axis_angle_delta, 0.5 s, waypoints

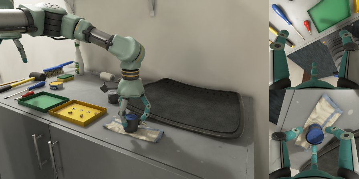R 501 -435 52, 0 0 -100, 100 9 0, 71, tips 0 -44 146, 38 22 147, -38 22 146. L 465 176 215, 0 0 -100, 0 -100 0, 142, tips 0 82 147, 71 -41 147, -71 -41 147. Camera -29 -756 383, 82 47 -34, 50 -87 0

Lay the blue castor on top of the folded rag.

right position: 0.0 -0.1 6.6; gripper: 7.2; thumb: 0.0 0.0 0.0; index: 0.0 0.0 0.0; middle: 0.0 0.0 0.0
left position: 0.0 0.0 0.0; rotation: 0.12 -0.98 0.18 0.1
